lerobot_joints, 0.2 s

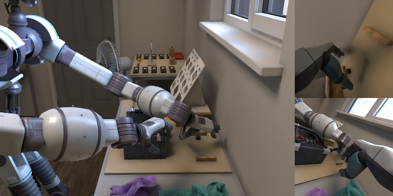R joints 88 76 -99 113 129 -11 -55, 631 -267 1036, 32 35 -88, 59 66 47, 36, tips 21 29 153, 34 86 155, 9 86 154. L joints 67 6 -67 65 -2 -93 39, 836 24 912, 1 64 -77, -100 -3 -4, 115, tips 21 9 152, 33 -125 155, 9 -126 154. Torso joints 552. Base. Camera 607 -1193 1588, -2 93 -37, 100 1 -3
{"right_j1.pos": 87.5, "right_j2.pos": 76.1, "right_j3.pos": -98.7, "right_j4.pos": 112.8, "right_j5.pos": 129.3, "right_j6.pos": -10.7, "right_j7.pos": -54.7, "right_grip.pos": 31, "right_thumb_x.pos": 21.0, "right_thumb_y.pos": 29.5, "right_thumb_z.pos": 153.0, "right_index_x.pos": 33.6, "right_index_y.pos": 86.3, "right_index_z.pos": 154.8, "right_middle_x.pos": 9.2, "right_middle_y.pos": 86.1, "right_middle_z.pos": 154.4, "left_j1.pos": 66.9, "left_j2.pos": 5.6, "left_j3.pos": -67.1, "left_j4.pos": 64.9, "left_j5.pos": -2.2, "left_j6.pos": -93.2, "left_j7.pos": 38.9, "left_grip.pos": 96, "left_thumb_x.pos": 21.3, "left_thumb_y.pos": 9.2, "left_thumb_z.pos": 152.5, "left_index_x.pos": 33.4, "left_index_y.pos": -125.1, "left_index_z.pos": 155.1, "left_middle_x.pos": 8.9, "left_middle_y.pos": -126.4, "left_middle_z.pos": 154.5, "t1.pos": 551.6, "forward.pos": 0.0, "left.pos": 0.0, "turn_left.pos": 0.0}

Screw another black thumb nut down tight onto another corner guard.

{"right_j1.pos": 87.7, "right_j2.pos": 76.1, "right_j3.pos": -98.9, "right_j4.pos": 112.8, "right_j5.pos": 129.1, "right_j6.pos": -10.7, "right_j7.pos": -54.5, "right_grip.pos": 31, "right_thumb_x.pos": 21.2, "right_thumb_y.pos": 28.8, "right_thumb_z.pos": 153.2, "right_index_x.pos": 33.8, "right_index_y.pos": 87.1, "right_index_z.pos": 154.8, "right_middle_x.pos": 9.2, "right_middle_y.pos": 86.6, "right_middle_z.pos": 155.1, "left_j1.pos": 65.8, "left_j2.pos": 7.6, "left_j3.pos": -65.2, "left_j4.pos": 68.4, "left_j5.pos": -1.8, "left_j6.pos": -92.4, "left_j7.pos": 40.9, "left_grip.pos": 81, "left_thumb_x.pos": 21.3, "left_thumb_y.pos": -2.6, "left_thumb_z.pos": 152.9, "left_index_x.pos": 33.4, "left_index_y.pos": -118.5, "left_index_z.pos": 154.7, "left_middle_x.pos": 8.9, "left_middle_y.pos": -115.9, "left_middle_z.pos": 154.5, "t1.pos": 551.6, "forward.pos": 0.2, "left.pos": 0.0, "turn_left.pos": 0.0}
